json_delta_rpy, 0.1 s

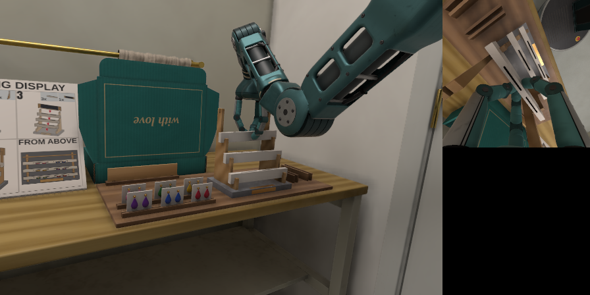R 570 -16 150, -5 4 -100, -58 82 6, 4, tips 0 -6 149, 16 9 152, -5 3 151. Base. Camera -99 390 254, 89 -42 -19, -42 -90 6

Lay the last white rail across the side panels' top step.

{"arm": {"position": {"x": 0.0, "y": 0.1, "z": -2.2}, "grip": 0.24}}
